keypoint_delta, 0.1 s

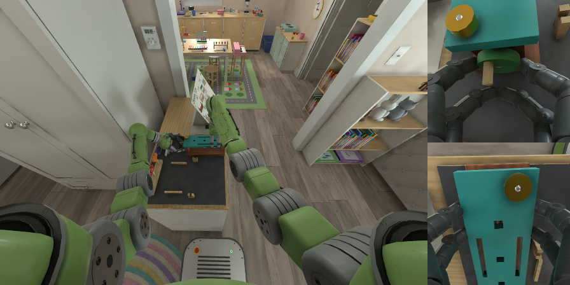R 4 647 524, -2 100 -1, -1 -1 -100, 73, tips 18 -45 146, 18 44 146, -18 45 146, -18 -44 146. L -199 696 524, 69 70 19, 1 26 -97, 41, tips 18 28 147, 18 -29 147, -18 -7 141, -18 7 141. Base. Camera 750, 0 79 62, 100 1 0

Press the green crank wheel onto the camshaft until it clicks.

R500499500502501486500501515t501519498i498468493m498467493r498533493 L500500500500497515501505486t500488497i500517496m500502499r500498499 B500500500
